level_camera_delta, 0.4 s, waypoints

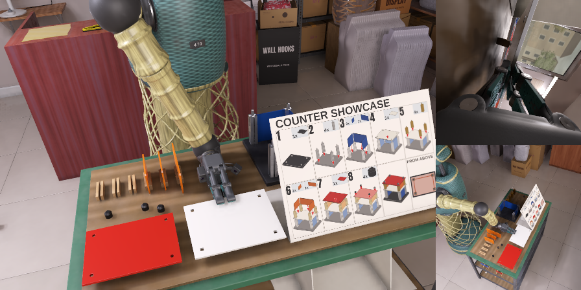R -31 662 719, 23 9 -97, 2 -100 -9, 6. Camera 1491, -4 56 83, 100 8 0

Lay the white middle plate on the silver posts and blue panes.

R499340499500500500494
